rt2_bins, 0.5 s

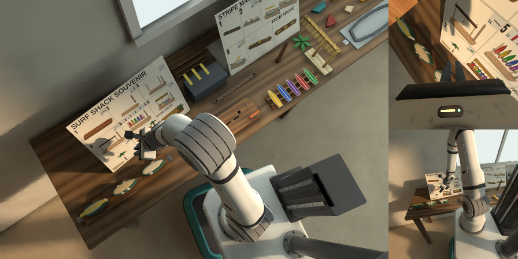R 321 -367 123, 52 -15 -84, -35 -94 -5, 10. Base. Camera 207 -57 1184, -11 -28 -96, -93 38 -1

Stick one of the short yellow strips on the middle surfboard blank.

0 40 83 138 130 129 66 223 128 128 128
